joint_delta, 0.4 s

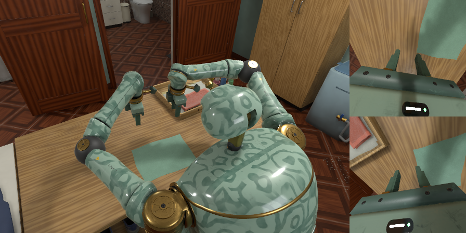R joints 130 22 -99 93 -111 106 -41, 564 -78 155, 15 -3 -99, -96 22 -15, 41. L joints 109 22 -70 85 131 -132 7, 606 101 157, 15 -3 -99, -96 22 -16, 41. Torso joints 167. Base. Camera -111 364 795, 64 -42 -64, -54 -84 0

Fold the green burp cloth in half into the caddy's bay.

R491499524570507534686500 L480491518486528470386500 B500500500
